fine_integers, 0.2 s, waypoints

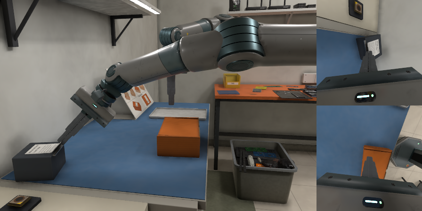R 696 -59 150, 0 0 -100, -100 -3 0, 0. L 982 286 104, 69 16 -71, 69 16 71, 0. Base. Camera 562 947 374, 18 -96 -23, -98 -18 -2
69632,-5926,15042,22569,-21808,-49,0,98246,28588,10371,15707,19844,8228,24,0,0,0

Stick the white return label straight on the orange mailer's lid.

69637,-5922,15027,22565,-21803,-51,0,98479,28631,10734,15659,19840,8267,0,2,-1,3
